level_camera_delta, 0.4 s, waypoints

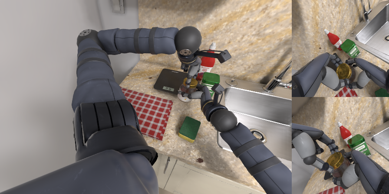R 179 391 444, -68 33 65, 69 0 72, 55, tips 17 13 124, 21 82 125, 4 84 125, -13 86 122, -28 83 109. L 184 337 439, 1 100 -1, -55 0 -84, 50, tips 20 -15 125, 24 -81 126, 6 -78 125, -10 -43 56, -22 -42 51. Camera 491, 0 70 71, 100 0 0

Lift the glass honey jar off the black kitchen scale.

R502499500499501500485t503552480i499469493m501482496r501492500l501495501 L500499499501411501485t504447477i496531492m499525491r500501500l500500500
